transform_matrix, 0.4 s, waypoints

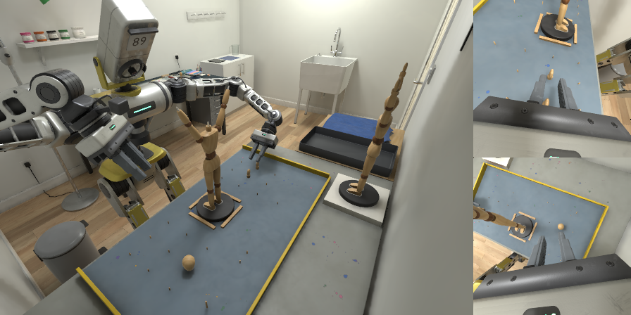R 458 -245 344, 41 29 -87, 57 -82 -1, 25. L 441 269 86, -1 -79 -62, -100 1 1, 25. Base. Camera 867 -454 643, -49 68 -55, 82 58 -2
right matrix: 0.712 0.572 0.407 0.458 0.494 -0.820 0.289 -0.245 0.499 -0.005 -0.866 0.344; gripper: 0.025
left matrix: 0.003 -1.000 -0.015 0.441 -0.616 0.010 -0.788 0.269 0.788 0.012 -0.616 0.086; gripper: 0.025
base: 0.000 0.000 0.000

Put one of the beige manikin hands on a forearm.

right matrix: 0.713 0.572 0.406 0.457 0.493 -0.820 0.290 -0.245 0.499 -0.006 -0.867 0.343
left matrix: -0.003 -1.000 -0.014 0.442 -0.620 0.012 -0.784 0.272 0.784 0.006 -0.620 0.076
